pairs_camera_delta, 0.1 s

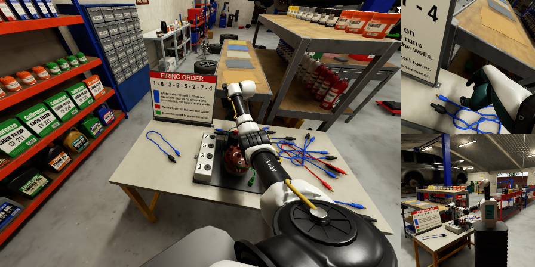R 180 -138 866, -24 72 65, 23 -61 76, 17, tips 15 23 124, 16 67 125, 6 43 74, -10 40 65, -21 39 59. Base. Head -30 42. Camera 651, 1 -72 -69

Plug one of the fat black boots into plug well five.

position x=-5 y=+37 z=+4 rotation rx=-1.1 ry=-0.3 rz=+2.5 grip=+3 thumb thumb_x=-1 thumb_y=-1 thumb_z=+0 index index_x=-1 index_y=+5 index_z=+1 middle middle_x=+0 middle_y=+0 middle_z=+1 ring ring_x=+0 ring_y=+0 ring_z=+1 little little_x=+0 little_y=+0 little_z=+1 | base forward=+0 left=+0 turn_left=+0.0
